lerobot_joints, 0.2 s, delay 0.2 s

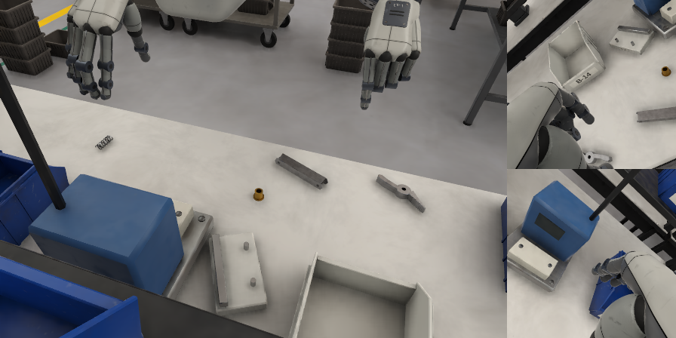R joints 102 11 -95 104 -117 87 -85, 439 58 206, 0 0 -100, 100 0 0, 96, tips 15 -12 123, 21 106 124, 4 106 125, -13 107 122, -28 104 102. L joints -35 50 62 125 70 -85 1, 303 419 170, 0 0 -100, -100 -6 0, 33, tips 15 -13 124, 16 -79 125, 6 -43 75, -10 -40 66, -21 -39 60. Torso joints 741. Camera 854 403 483, -69 -22 -69, -32 95 2
{"right_j1.pos": 101.5, "right_j2.pos": 10.8, "right_j3.pos": -95.3, "right_j4.pos": 103.8, "right_j5.pos": -116.7, "right_j6.pos": 86.7, "right_j7.pos": -85.0, "right_grip.pos": 100, "right_thumb_x.pos": 14.9, "right_thumb_y.pos": -12.0, "right_thumb_z.pos": 123.1, "right_index_x.pos": 21.1, "right_index_y.pos": 105.6, "right_index_z.pos": 124.3, "right_middle_x.pos": 3.9, "right_middle_y.pos": 106.3, "right_middle_z.pos": 125.3, "right_ring_x.pos": -12.6, "right_ring_y.pos": 106.7, "right_ring_z.pos": 121.6, "right_little_x.pos": -28.2, "right_little_y.pos": 104.3, "right_little_z.pos": 102.2, "left_j1.pos": -35.1, "left_j2.pos": 49.6, "left_j3.pos": 61.6, "left_j4.pos": 125.1, "left_j5.pos": 70.4, "left_j6.pos": -85.1, "left_j7.pos": 1.1, "left_grip.pos": 34, "left_thumb_x.pos": 15.2, "left_thumb_y.pos": -13.4, "left_thumb_z.pos": 124.4, "left_index_x.pos": 15.6, "left_index_y.pos": -79.3, "left_index_z.pos": 125.3, "left_middle_x.pos": 5.9, "left_middle_y.pos": -43.4, "left_middle_z.pos": 74.7, "left_ring_x.pos": -10.0, "left_ring_y.pos": -40.2, "left_ring_z.pos": 66.2, "left_little_x.pos": -21.1, "left_little_y.pos": -39.1, "left_little_z.pos": 59.9, "t1.pos": 740.8}

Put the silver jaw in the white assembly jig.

{"right_j1.pos": 101.5, "right_j2.pos": 10.8, "right_j3.pos": -95.3, "right_j4.pos": 103.8, "right_j5.pos": -116.7, "right_j6.pos": 86.7, "right_j7.pos": -85.0, "right_grip.pos": 100, "right_thumb_x.pos": 14.9, "right_thumb_y.pos": -12.0, "right_thumb_z.pos": 123.1, "right_index_x.pos": 21.1, "right_index_y.pos": 105.6, "right_index_z.pos": 124.2, "right_middle_x.pos": 3.9, "right_middle_y.pos": 106.3, "right_middle_z.pos": 125.3, "right_ring_x.pos": -12.6, "right_ring_y.pos": 106.7, "right_ring_z.pos": 121.6, "right_little_x.pos": -28.2, "right_little_y.pos": 104.3, "right_little_z.pos": 102.2, "left_j1.pos": -33.7, "left_j2.pos": 49.6, "left_j3.pos": 56.0, "left_j4.pos": 116.1, "left_j5.pos": 65.9, "left_j6.pos": -78.3, "left_j7.pos": -1.3, "left_grip.pos": 17, "left_thumb_x.pos": 15.4, "left_thumb_y.pos": -27.6, "left_thumb_z.pos": 123.1, "left_index_x.pos": 15.8, "left_index_y.pos": -64.1, "left_index_z.pos": 123.9, "left_middle_x.pos": 6.9, "left_middle_y.pos": -43.5, "left_middle_z.pos": 73.5, "left_ring_x.pos": -10.0, "left_ring_y.pos": -40.2, "left_ring_z.pos": 64.5, "left_little_x.pos": -21.1, "left_little_y.pos": -39.1, "left_little_z.pos": 57.9, "t1.pos": 740.8}
